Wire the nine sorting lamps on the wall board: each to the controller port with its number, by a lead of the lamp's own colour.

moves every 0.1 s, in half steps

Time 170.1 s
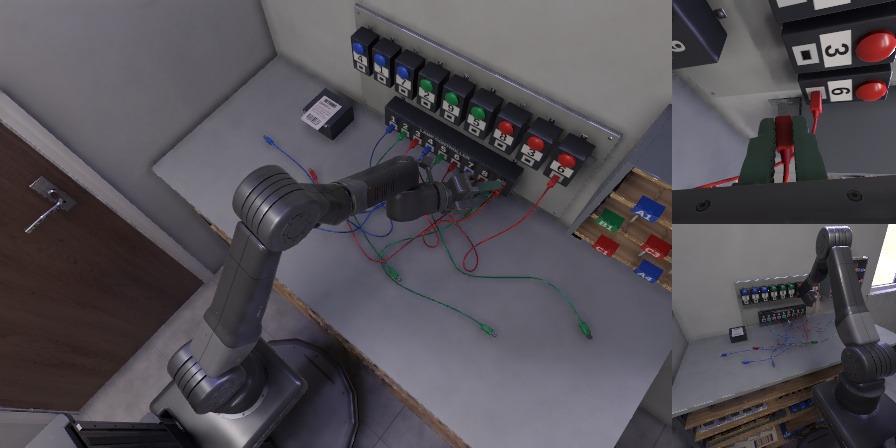C564 R566725375595520522521402497013e456642323

R562482538494504454500
R541490533496502466500
R519498521498500480500
hold
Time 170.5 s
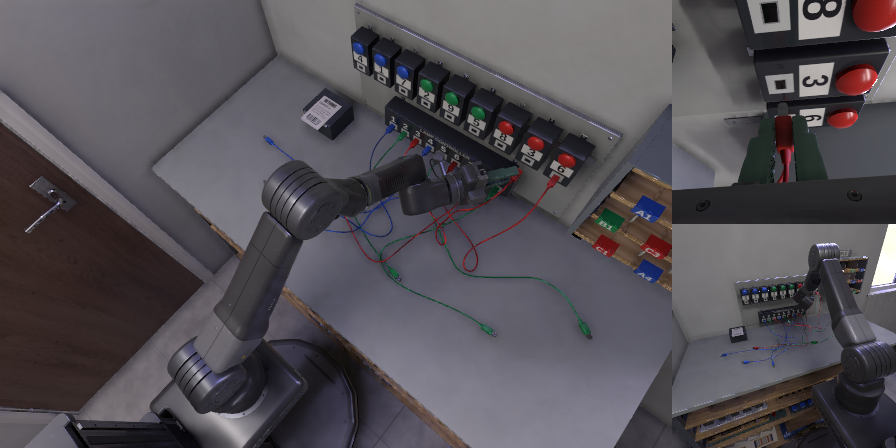C564 R574723380598500521500400500013e463653332

hold
hold
hold
hold
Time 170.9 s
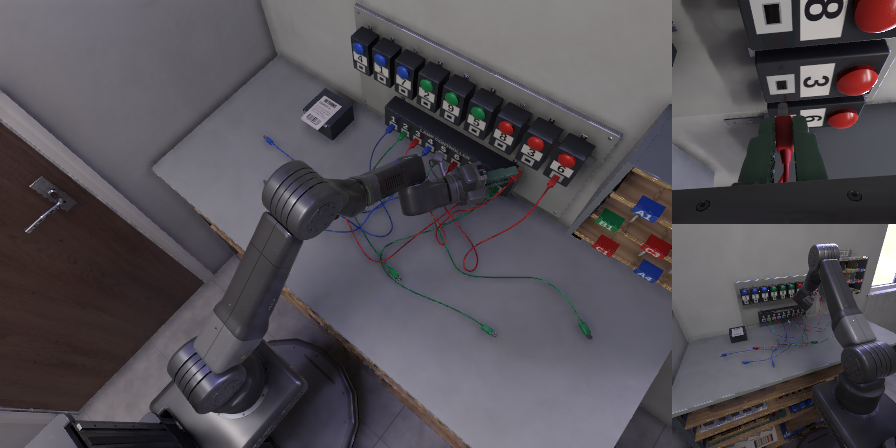C564 R574723380598500521500400500013e463654333

R499498499
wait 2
R508498509
R517498519
R517500519
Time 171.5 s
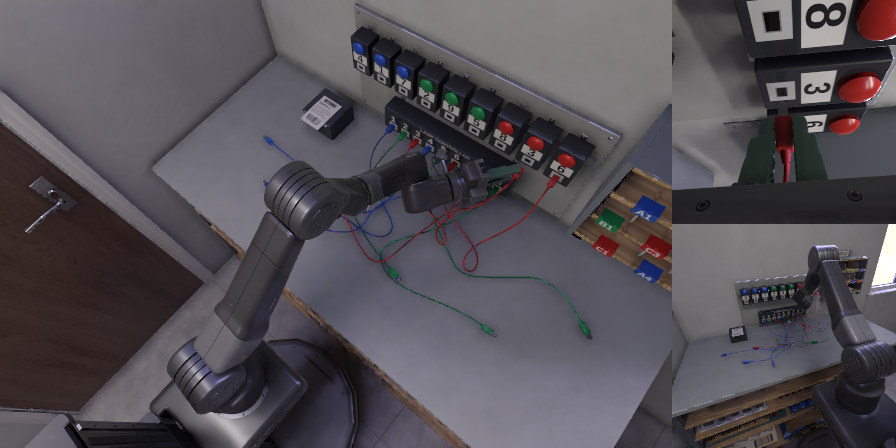C564 R576723382598500521500400500013e464655333

R512498513
R511498512
R511498512
R513498515
